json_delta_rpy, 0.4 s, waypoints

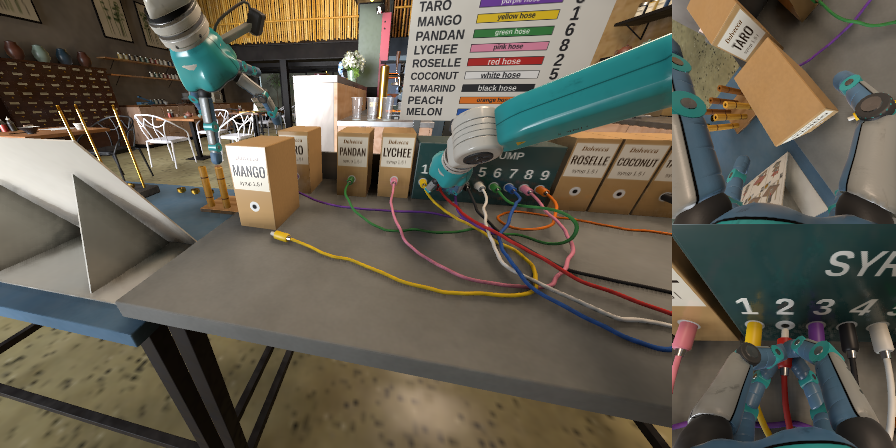R 691 -352 64, 76 -27 -59, -63 -52 -57, 6, tips 0 -2 120, 6 0 121, 0 17 122, -16 0 121. L 636 76 217, 59 -26 -76, -40 -92 0, 112, tips 0 63 123, 96 0 109, 0 -63 123, -96 0 109. Base. Head -9 28. Camera 168 -14 246, 88 -14 -46, -15 -99 0

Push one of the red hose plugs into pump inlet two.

{"right": {"position": {"x": 9.4, "y": -3.2, "z": 1.2}, "rotation": {"roll": 0.1, "pitch": 0.2, "yaw": 0.1}, "grip": 0.00, "thumb": {"thumb_x": 0.0, "thumb_y": 17.5, "thumb_z": -13.0}, "index": {"index_x": -27.2, "index_y": 0.0, "index_z": -22.2}, "middle": {"middle_x": 0.0, "middle_y": -29.1, "middle_z": -20.0}, "ring": {"ring_x": 26.9, "ring_y": 0.0, "ring_z": -18.9}}, "left": {"position": {"x": -0.2, "y": -0.3, "z": 0.3}, "thumb": {"thumb_x": 0.0, "thumb_y": -0.4, "thumb_z": -0.3}, "index": {"index_x": -0.7, "index_y": 0.0, "index_z": 0.5}, "middle": {"middle_x": 0.0, "middle_y": -0.9, "middle_z": 0.3}, "ring": {"ring_x": 0.3, "ring_y": 0.0, "ring_z": 0.3}}, "base": {"forward": -0.2, "left": 0.0, "turn_left": 0.0}, "head": {"pan": 0.1, "tilt": 0.0}}
